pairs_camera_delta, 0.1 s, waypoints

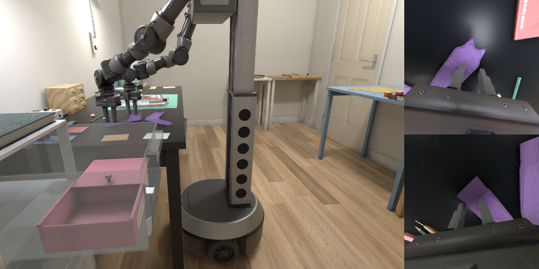R -399 -128 1319, 1 95 32, 96 8 -27, 32. L -452 -70 1147, 2 95 31, -96 -7 27, 32. Base. Camera 1074, -1 -95 -32

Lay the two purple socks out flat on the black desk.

R: position x=-1 y=+4 z=+1 rotation rx=+0.2 ry=-0.7 rz=+0.2 | L: position x=-1 y=+5 z=+1 rotation rx=+0.0 ry=-0.1 rz=+0.1 | base forward=+0 left=+0 turn_left=+0.0
